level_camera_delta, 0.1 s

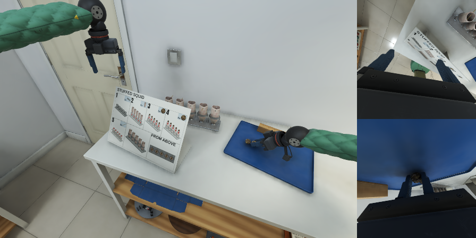R 401 615 556, -41 75 52, -79 0 -62, 25. L -299 263 657, 0 100 0, 100 0 0, 110. Base. Camera 637, 0 63 77, 100 0 0

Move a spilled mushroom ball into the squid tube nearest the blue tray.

R500499500500500500499 L500500500500500500500 B500500500
